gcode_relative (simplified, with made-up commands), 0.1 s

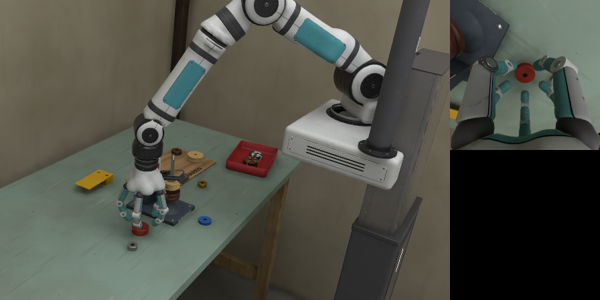R 448 391 49, 0 0 -100, 24 97 0, 57, tips 0 -37 147, 35 -11 147, 21 29 146, -22 29 147, -35 -11 147. Camera -269 1315 789, 43 -80 -41, -85 -52 12

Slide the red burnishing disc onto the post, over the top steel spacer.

G91 G1 X0.0 Y0.0 Z-0.9 A0.0 B0.0 C0.0 S57.2
